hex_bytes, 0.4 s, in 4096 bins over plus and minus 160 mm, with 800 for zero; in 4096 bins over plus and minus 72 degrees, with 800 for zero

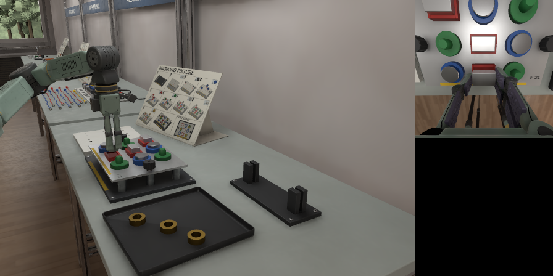R -290 334 994, 1 100 -1, 47 -1 -88, 45. Base. Camera 1305, 0 31 95, 100 0 0

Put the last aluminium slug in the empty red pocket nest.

8027EA849800800800B71800800800
